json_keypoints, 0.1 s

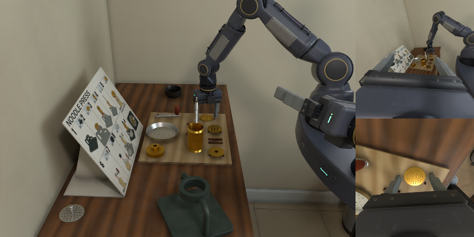R 414 -467 22, 0 0 -100, -99 -16 0, 76. L 390 256 458, 27 -96 -7, -92 -24 -31, 110. Base. Camera 689 776 731, -11 -86 -50, -99 12 0
{"right": {"points": [413.8, -466.4, 141.9, 461.3, -459.0, 21.9, 366.5, -474.5, 21.9]}, "left": {"points": [357.4, 370.9, 466.2, 330.4, 240.2, 437.7, 450.0, 271.4, 478.0]}, "base": [0.0, 0.0, 0.000]}

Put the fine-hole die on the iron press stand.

{"right": {"points": [413.6, -466.2, 138.5, 446.2, -461.3, 18.5, 381.0, -472.0, 18.5]}, "left": {"points": [357.9, 370.6, 466.3, 331.0, 239.9, 437.9, 450.6, 271.1, 478.1]}}
